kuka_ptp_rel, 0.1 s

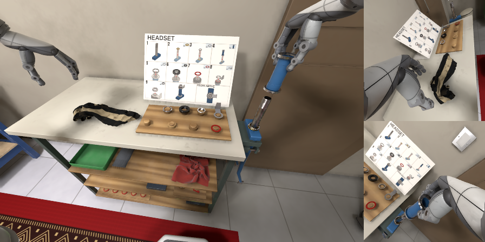R joints 94 83 -52 128 92 -86 60, 548 -240 257, 2 0 -100, 98 18 2, 25, tips 15 28 134, 26 70 136, 7 69 135, -11 46 60. L joints 52 96 -24 98 121 -81 -26, 555 481 177, 0 0 -100, -64 77 0, 81, tips 11 -2 134, 25 -100 136, 7 -100 135, -11 -100 131. Torso joints 481. Base. Head 5 42. Camera 137 8 390, 74 7 -67, 9 -100 0

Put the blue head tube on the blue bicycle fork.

R: PTP_REL {A1 -0.30, A2 0.14, A3 -0.04, A4 0.43, A5 -0.22, A6 0.24, A7 0.23}
R: GRIP(10.5)
L: GRIP(81.2)
